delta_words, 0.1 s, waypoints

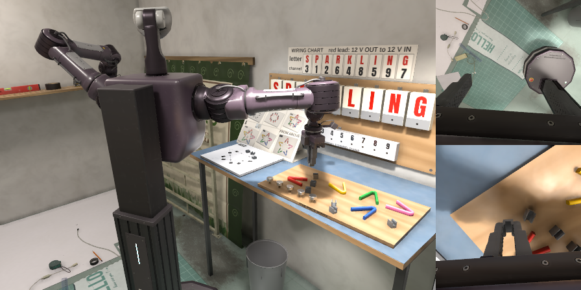R 366 492 1134, 1 100 0, 21 0 -98, 15. L -530 300 1438, 0 100 0, 92 0 -40, 110. Base. Camera 571, -2 33 94, 100 5 0

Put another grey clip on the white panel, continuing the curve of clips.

R left 41 away 30 cw 4 close 15 L right 0 tipaway 0 B500501500
